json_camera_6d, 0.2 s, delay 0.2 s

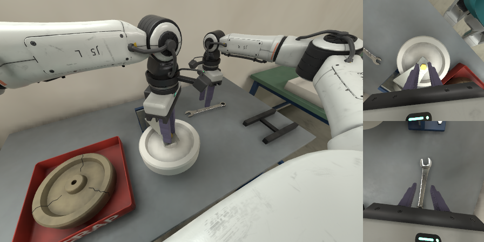R 114 -98 641, -1 70 71, -35 -67 66, 48. L -38 41 407, 0 70 72, -23 70 -68, 29. Base. Head -29 46. Camera 451, 0 -70 -71
{"right": {"position": [0.114, -0.098, 0.641], "rotation": [-0.937, 0.245, -0.251, -0.350, -0.668, 0.656], "gripper": 0.048}, "left": {"position": [-0.038, 0.041, 0.407], "rotation": [0.972, 0.168, -0.163, -0.234, 0.695, -0.679], "gripper": 0.029}, "base": [0.000, 0.000, 0.000], "head": [-0.497, 0.795]}

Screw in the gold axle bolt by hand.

{"right": {"position": [0.114, -0.098, 0.641], "rotation": [-0.937, 0.245, -0.251, -0.350, -0.668, 0.656], "gripper": 0.048}, "left": {"position": [-0.038, 0.041, 0.407], "rotation": [1.000, -0.012, 0.012, 0.017, 0.715, -0.699], "gripper": 0.000}, "base": [0.000, 0.000, 0.000], "head": [-0.497, 0.795]}
